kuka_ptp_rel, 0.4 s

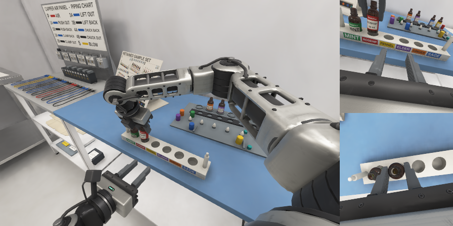R joints 95 32 -99 94 -106 96 122, 508 -198 83, 19 -36 -91, -88 -48 0, 32. L joints 46 28 -86 113 -15 -22 -114, 384 -123 45, 43 -88 -17, -90 -44 0, 41. Torso joints 390. Base. Camera 114 -50 423, 69 -47 -55, -57 -82 0

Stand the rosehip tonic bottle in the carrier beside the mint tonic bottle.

R: PTP_REL {A1 -0.70, A2 0.09, A3 -0.31, A4 -0.39, A5 -0.54, A6 -0.55, A7 0.30}
R: GRIP(26.1)
